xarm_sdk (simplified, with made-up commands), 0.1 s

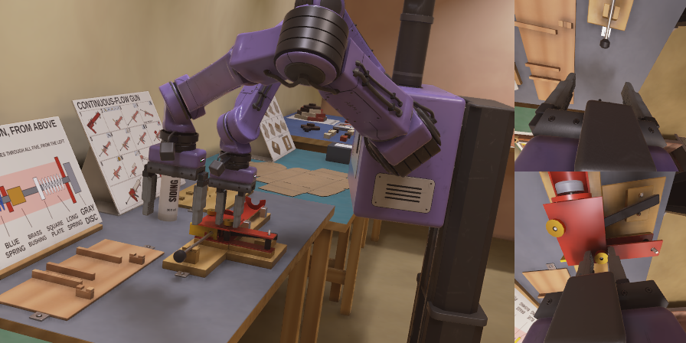R 383 -25 76, 0 -1 -100, -99 12 0, 29. L 461 210 145, -1 -1 -100, -98 19 0, 87. Base. Camera 227 1367 492, 7 -98 -21, -99 -10 12
right.set_servo_cartesian([382.8, -25.3, 75.6, -180.0, -0.3, -96.8])
right.set_gripper_position(262)
left.set_servo_cartesian([460.7, 210.0, 144.9, 179.8, -0.6, -100.7])
left.set_gripper_position(790)
base.move(0.0, 0.0, 0.0)

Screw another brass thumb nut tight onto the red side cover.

right.set_servo_cartesian([381.8, -25.0, 75.5, -180.0, -0.3, -74.5])
left.set_servo_cartesian([460.6, 210.0, 144.9, 179.8, -0.6, -100.7])
